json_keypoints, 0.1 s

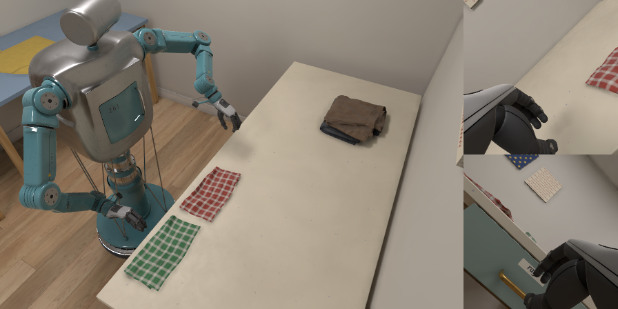R 361 -243 718, 77 0 -64, 64 0 77, 28, tips 15 26 124, 21 69 125, 4 69 125. L 456 281 889, 17 0 -99, -99 0 -17, 29, tips 15 -25 124, 21 -69 125, 4 -69 126. Base. Camera 1034 -691 1852, -36 61 -71, 86 51 0
{"right": {"points": [268.1, -243.7, 794.0, 345.3, -243.5, 699.1, 375.9, -243.2, 736.0], "thumb": [15.4, 25.9, 123.7], "index": [21.2, 68.8, 124.9], "middle": [3.8, 69.0, 125.1]}, "left": {"points": [435.9, 281.5, 1007.7, 431.9, 281.1, 885.2, 480.7, 281.0, 893.7], "thumb": [14.9, -24.9, 124.2], "index": [20.7, -69.3, 125.3], "middle": [4.1, -69.4, 125.6]}, "base": [0.0, 0.0, 0.000]}

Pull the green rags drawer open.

{"right": {"points": [277.3, -246.9, 785.0, 358.8, -246.4, 694.9, 382.7, -246.3, 724.5], "thumb": [16.4, 35.9, 121.7], "index": [21.2, 62.8, 123.9], "middle": [3.8, 66.0, 124.1]}, "left": {"points": [435.7, 281.4, 1007.6, 431.8, 281.0, 885.2, 480.5, 281.0, 893.5], "index": [20.7, -69.5, 125.5], "middle": [4.1, -69.3, 125.6]}, "base": [0.0, -0.2, 0.000]}
